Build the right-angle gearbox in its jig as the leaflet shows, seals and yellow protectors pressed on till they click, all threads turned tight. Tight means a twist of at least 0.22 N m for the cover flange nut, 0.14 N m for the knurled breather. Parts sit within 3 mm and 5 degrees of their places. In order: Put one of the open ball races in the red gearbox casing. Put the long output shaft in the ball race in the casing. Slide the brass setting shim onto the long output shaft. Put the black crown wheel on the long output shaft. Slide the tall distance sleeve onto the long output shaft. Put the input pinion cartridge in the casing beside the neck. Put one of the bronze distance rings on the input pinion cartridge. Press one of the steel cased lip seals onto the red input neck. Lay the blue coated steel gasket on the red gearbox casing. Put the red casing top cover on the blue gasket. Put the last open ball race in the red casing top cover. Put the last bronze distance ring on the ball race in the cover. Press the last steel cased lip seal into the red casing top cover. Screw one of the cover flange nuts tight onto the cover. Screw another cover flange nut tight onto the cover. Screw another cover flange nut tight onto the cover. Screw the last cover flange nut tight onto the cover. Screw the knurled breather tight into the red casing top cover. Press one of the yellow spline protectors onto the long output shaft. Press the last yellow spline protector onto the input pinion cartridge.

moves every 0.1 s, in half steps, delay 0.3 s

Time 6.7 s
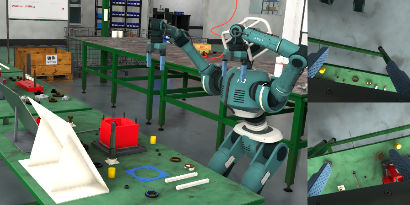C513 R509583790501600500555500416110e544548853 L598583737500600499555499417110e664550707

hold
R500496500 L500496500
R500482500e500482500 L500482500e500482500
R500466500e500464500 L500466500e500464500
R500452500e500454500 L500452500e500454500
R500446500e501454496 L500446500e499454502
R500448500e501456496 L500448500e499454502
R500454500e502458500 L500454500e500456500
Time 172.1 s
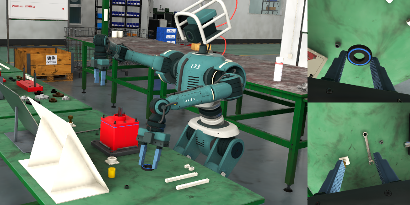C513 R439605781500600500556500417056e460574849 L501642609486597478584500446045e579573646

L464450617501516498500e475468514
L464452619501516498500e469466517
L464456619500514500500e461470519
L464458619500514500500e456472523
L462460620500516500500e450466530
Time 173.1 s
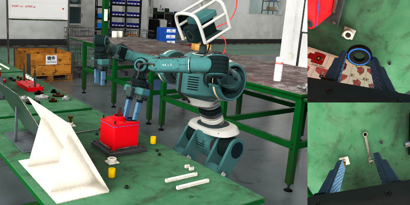C513 R439605781499600500556500417056e460574849 L481616671481597483567500425045e561555657

L468482608500512500500e445482554
L473494586500510502500e455492545
L482504555500508502500e470498530
L490508527
L496506509
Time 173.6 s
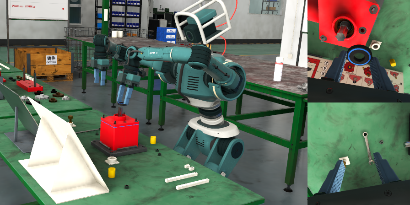C513 R439605781499600500556500417056e460574849 L471610701479597485558499418045e545550670

hold
hold
hold
L502508501
L503520503502500501500
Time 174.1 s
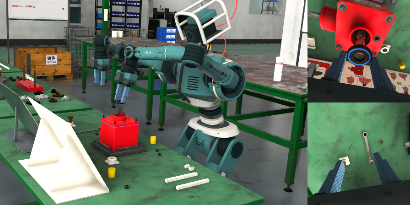C513 R439605781499600500556500417056e460573849 L469611707478596485555500417045e543551672

L500528502
L500528500500500502500
L500524500
L500518500
L500512500
hold
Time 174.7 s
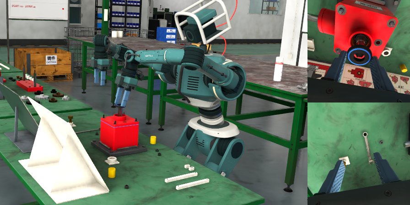C513 R439605781499600500556500417056e460573849 L469616707477596486555501417045e543554671

hold
hold
L500516500
L500534500
L500540500
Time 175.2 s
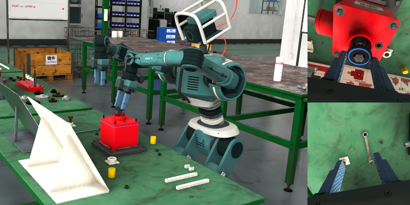C513 R439605781499600500556500417056e460574849 L469618707477596486555501417045e542554671

L500534500
L500520500
hold
hold
L500504500500500500510
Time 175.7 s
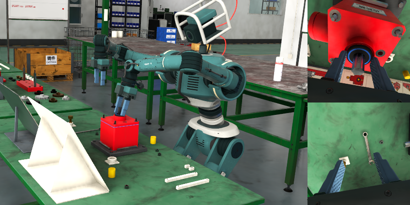C513 R439605781499600500556500417056e460573849 L469626707477596486555501417045e541558670

Le502494501
hold
hold
L501504496501500498500
L504500499507500488500
L506494501515500476500
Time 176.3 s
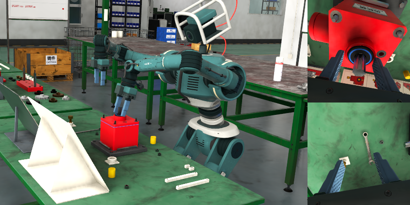C513 R439605781499600500556500417056e460574849 L469626708477596486555501417055e541557671

L503488503518500471500
L501490504518500471500
L499494502512502481500
hold
hold
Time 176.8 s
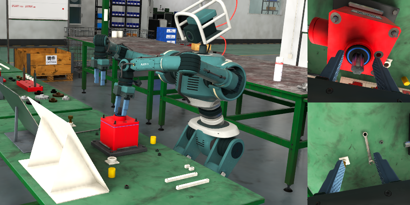C513 R439605781499600500556500417056e460574849 L470625708493600496555500417055e538561672

L502500500500498500500
hold
L500500500500500500500
L500500500500500500473
hold
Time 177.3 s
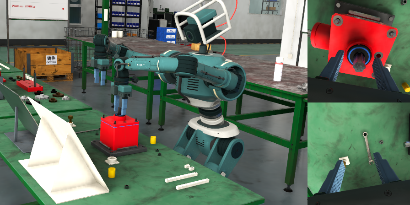C513 R439605781499600500556500417056e460574849 L470624708499600500555500417055e537562672

hold
hold
hold
hold
hold
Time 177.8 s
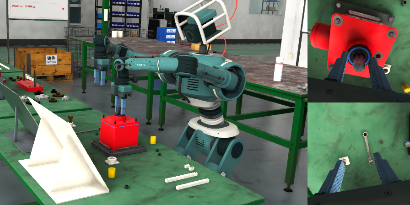C513 R439605781499600500556500417056e460574849 L470625708499600500555500417030e537562672

L500508500
L500516500
L500524500
L498524500
L500528500
L500534500e496508501
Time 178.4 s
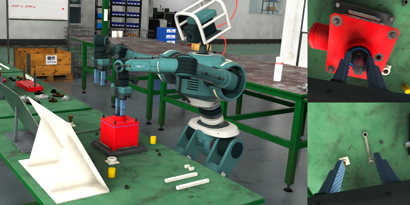C513 R439605781499600500556500417056e460574849 L470627708499600500556500417028e537563672

hold
hold
hold
L500518500
L500500500
